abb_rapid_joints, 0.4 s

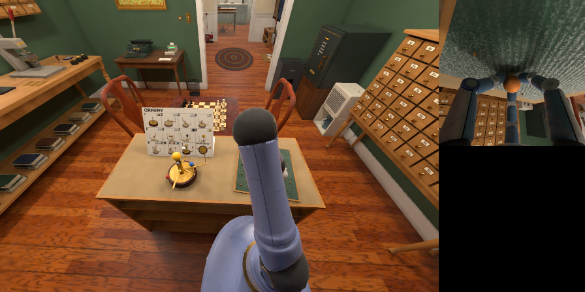R joints -31 37 -44 135 -38 -6 27, 453 -144 37, 31 -38 -87, 95 20 25, 26, tips 0 -22 147, 19 10 146, -17 10 147. Torso joints 516. Base. Camera 19 155 740, 68 4 -74, 6 -100 0
MoveAbsJ [-30.5,37.3,-44.4,135.3,-38.1,-6.3,27.1], vmax, fine, tool0;
g_MoveTo 25.6;
Set_thumb [0.0,-21.7,146.5];
Set_index [18.5,10.3,146.4];
Set_middle [-17.0,9.8,146.6];
Set_torso [516.2];
Set_base [0.0,0.0,0.0];

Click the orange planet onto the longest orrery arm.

MoveAbsJ [-29.8,31.6,-43.4,135.4,-39.8,-1.3,25.9], vmax, fine, tool0;
g_MoveTo 8.9;
Set_thumb [0.0,-5.1,138.7];
Set_index [-0.2,-0.4,135.6];
Set_middle [3.6,-2.0,135.0];
Set_base [0.0,-0.1,0.0];
